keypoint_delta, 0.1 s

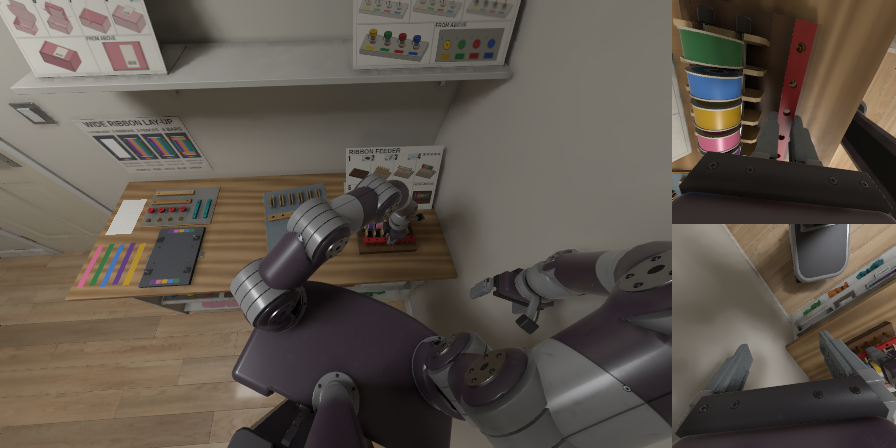R 417 607 130, 0 100 0, -93 0 36, 94. L 224 826 424, -1 100 0, 6 0 -100, 19. Base. Head 21 59. Camera 914, 0 86 51, 100 0 0

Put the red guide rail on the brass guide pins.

R500500500500500500500500500 L499507501500501518502501481 B500500500
